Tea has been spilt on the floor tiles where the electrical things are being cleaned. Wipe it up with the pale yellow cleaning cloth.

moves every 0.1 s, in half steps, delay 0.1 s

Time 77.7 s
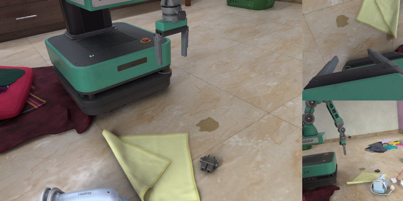C532 R514592467500600500416500445110e490435484

hold
R495504483498502501500
R487510456498506499500
R477516428495510497500
R469520407495510497500
R468522395495510497500
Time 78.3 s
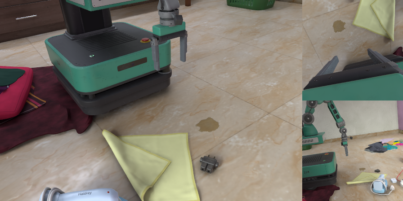C532 R510594456501600498414500449110e489437479

R466524391495510497500
R466526391493510498500
R465528392493510498500
R467530393493510498500
R467532393493510498500
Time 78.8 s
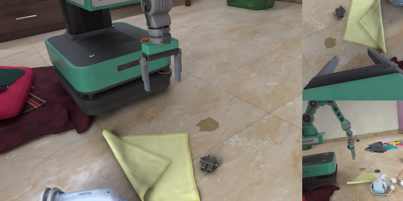C532 R501601429503600494410500457110e481446465

R468536395493510498500
R466540395493512498500
R469546399493510498500
R472550402493510498500
R475552420495508497500
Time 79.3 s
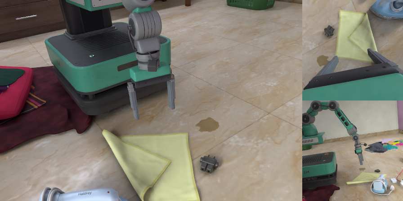C532 R493611403504599489406500465110e474460452

R480550439
R489536463
hold
R501502496
hold
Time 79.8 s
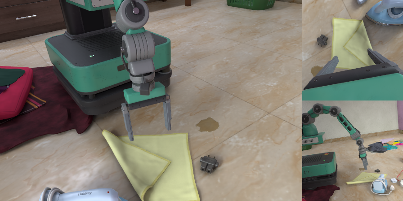C532 R489620392505599487405500468110e470473447

hold
R502526499
R502554499
R499582504
R500590500
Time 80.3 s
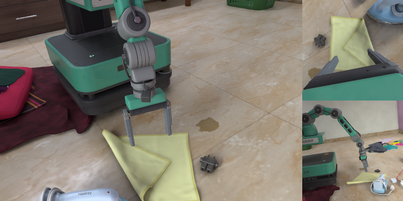C532 R490627392505599487405500468110e471478446

R499590502
R500574500
R500554500
R500540500
R500530500
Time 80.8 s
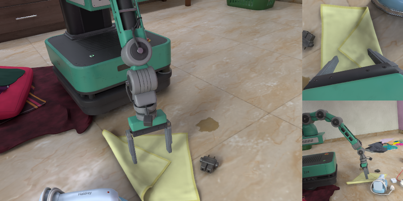C532 R489646392504599488405500468110e470498447

R500526500
R500516500
hold
R501510502499500498490
R501510502499498498490
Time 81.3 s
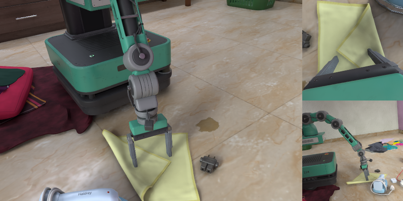C532 R489649392503599487405499468110e471503448

R501510502499498498490
hold
R501510502501500498490
R501510504501500498490
R501510504501500498490
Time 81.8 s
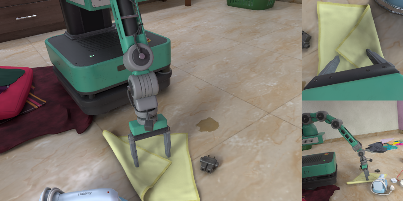C532 R489649391504599487405499468100e471503448

R502510506501500498490
R500510506501500498490
R500510506501498498490
R502510506501498498490
R502510506501500498490
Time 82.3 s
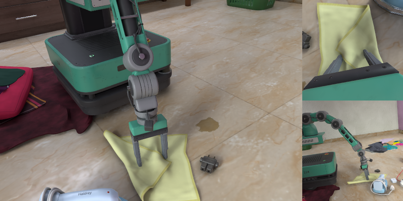C532 R489649391503599486405499468075e471503448

R502510508501500498490
R502510508501500498490
R500510508501500498490
R500510508501500498490
R500510508501500498490
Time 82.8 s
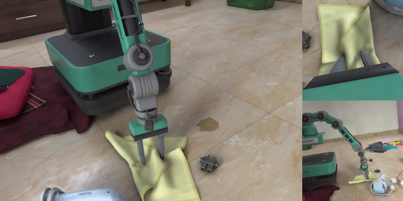C532 R489649391503599486405499468051e471503448

R502510508503500497490
R502510508503500497490
R502510508501500498490
R502510508501500498490
R502510508501500498490
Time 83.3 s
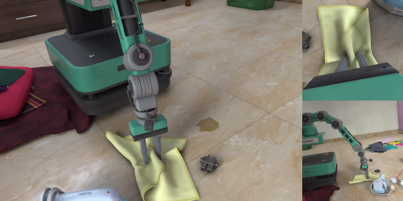C532 R489649391503599486405499468028e471503448

R502510508501500498490
R502510508501500498490
R502510508503500497492
R502510508503500497493
R502510508501498498495
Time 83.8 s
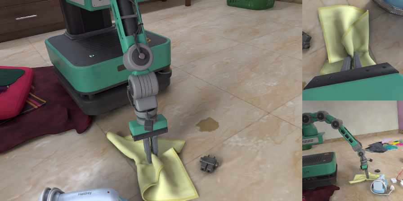C532 R489649391504599486405499468008e471503448

hold
hold
hold
hold
hold
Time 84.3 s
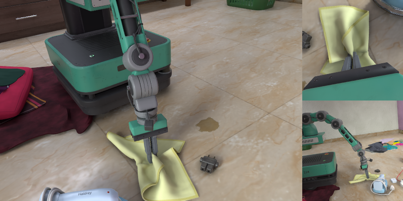C532 R489649391504599486406499467007e470503448

R500482506
R500452506
R500416500
R500396500
R500386500
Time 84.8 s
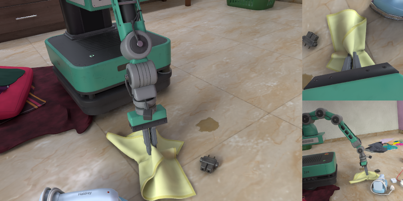C532 R489638392505599486406500467006e471493447

R501384502
R505386503502494501500
R510386507502486501500
R525394520502482499500
R540402532502480499500
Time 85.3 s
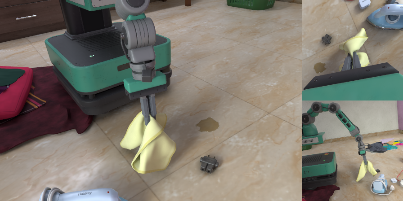C532 R491609393505599486408500462006e470466449

R561422547502480499500
R575444559502480501500
R584470567502480501500
R588486568502480499500
R591498570502480499500
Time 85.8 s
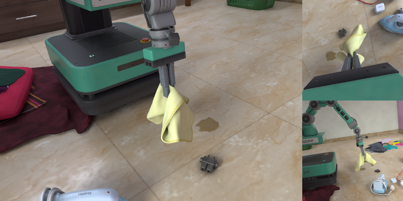C532 R508594406507599488415500447006e477449458

R590500568500480500500
R591502570500480500500
R591502570501480498500
R588502568501480498500
R583502565502480499500
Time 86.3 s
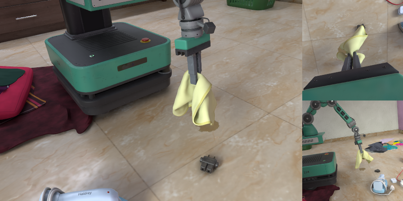C532 R531594423509599490425500433006e489449467

R572500554500480500500
R555500540500480500500
R529500523
hold
R500500500
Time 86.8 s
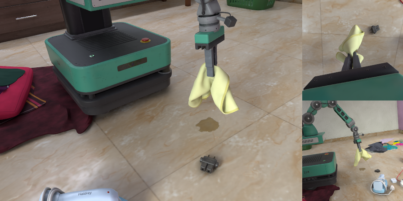C532 R545595434510599491435499424006e497450474

R500500500501498498500
hold
hold
hold
hold
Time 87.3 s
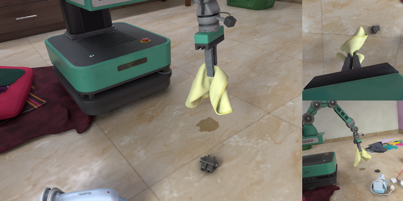C532 R545595434511599491435500424006e497450474

hold
R500530500
R500564500
R498596501
R500608500
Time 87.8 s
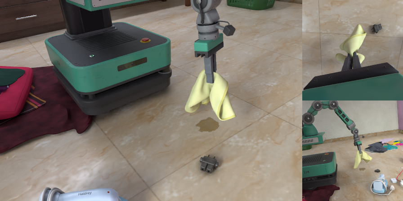C532 R545603434511599492435501424006e499455472

R500618500
R500618500
R500608500
R500598500
R502574499498500499500
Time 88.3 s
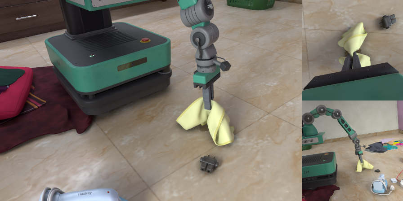C532 R545631434510599492435501424006e503480469

R500554500
R502540499
R500540500
R501538504
R500534508
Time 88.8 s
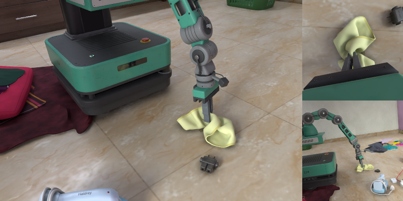C532 R545645434510599491435500424006e503495469

R487520518
R469510523
R454506505
R453506474
R473506451
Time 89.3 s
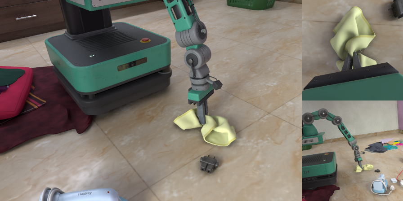C532 R540647435511599491435500424006e502497469

R502504443
R534504459
R558502483
R565502515
R560504535
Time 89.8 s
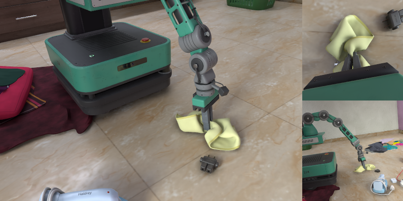C532 R545648426511599491435500424006e499502467

R543504556
R525504566
R491504563
R463504550
R440504524
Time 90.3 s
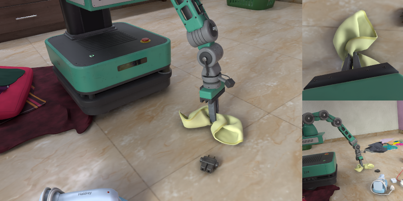C532 R551648439511599490435500424006e505501474

R432504495
R436504466
R450504450
R474504439
R499502438
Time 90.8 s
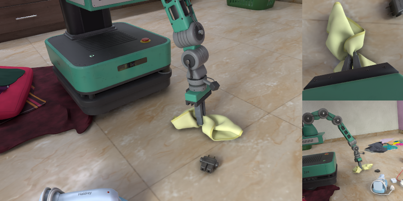C532 R538648434511599491435501424006e501497468

R530502454
R554502478
R562502513
R551502539
R521504550
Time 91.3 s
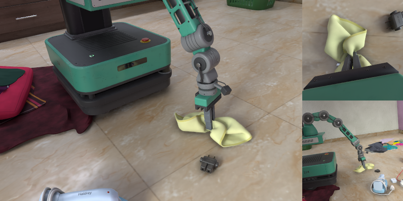C532 R547648428511599491435500424006e500503468

R495504549
R487504533
R490504517
hold
hold
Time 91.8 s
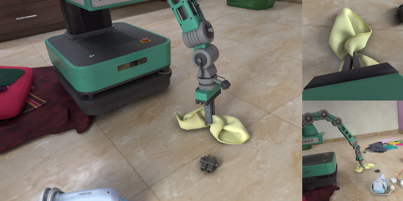C532 R548648435511599490435500424006e503500471

hold
hold
R497476505
R497446505
R500412500
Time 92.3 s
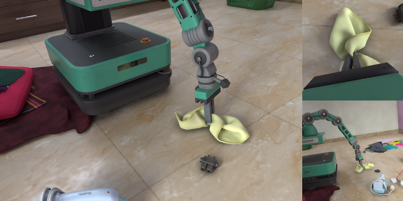C532 R547645436511599491435500424006e504498471

R500398500
R501386498
R499386498
R494386495501506502500
R485390492502514501500
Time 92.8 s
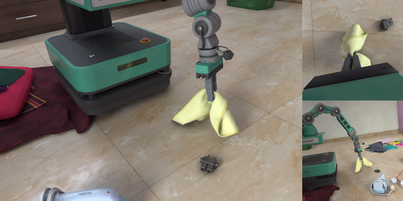C532 R547618436511599490435500424006e503473471

R469394480502518501500
R453408468502518501500
R433430455501518502500
R419452444501520502500
R411476438501520502500
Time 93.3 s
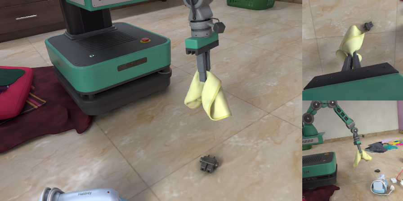C532 R536596428509599489424500435006e495451471

R408488435500520500500
R404498436500518500500
R404500436500518500500
R406504435501520502500
R406504435501520502500
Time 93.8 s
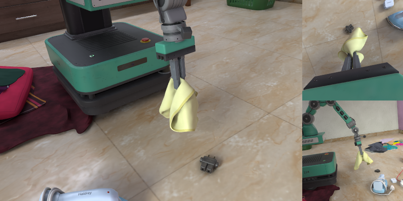C532 R512594412508599488415501448006e482448463

R409502437498520501500
R412500440498520501500
R427500450500520500500
R443502462500518500500
R470500482501512502500
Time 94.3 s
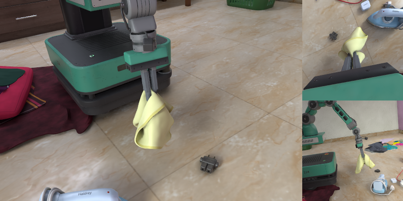C532 R491595398506599488407501463006e470449456

R490500493
R499498498498502501500
R500500500
hold
hold
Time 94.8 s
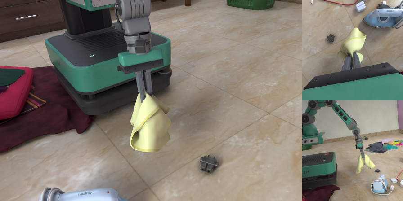C532 R489595397505599487406500466006e468450455

hold
hold
hold
R500500500500502500500
hold
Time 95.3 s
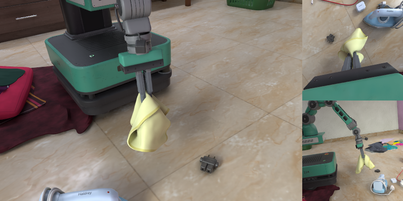C532 R489595397505599487406500467006e468450455

hold
hold
hold
hold
hold
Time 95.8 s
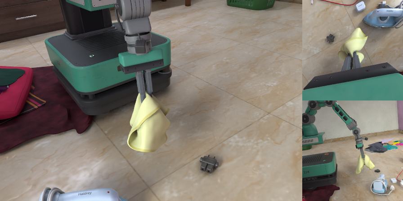C532 R489595397505599487406500467006e468450455

hold
R500524500
R500552500
R499580502
R500592500
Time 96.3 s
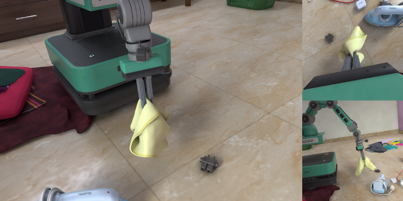C532 R489602397505599487406500467006e469454453

R500602500
R500602500
R500600500
R500596500
R500580500
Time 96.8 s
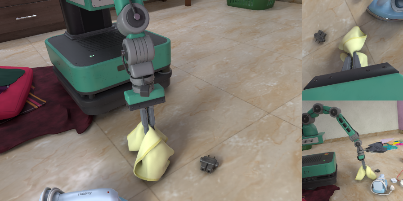C532 R489627397505599487406500467006e471475448

R500562500
R500548500
R500544500500500500500
R499540498
R500536500
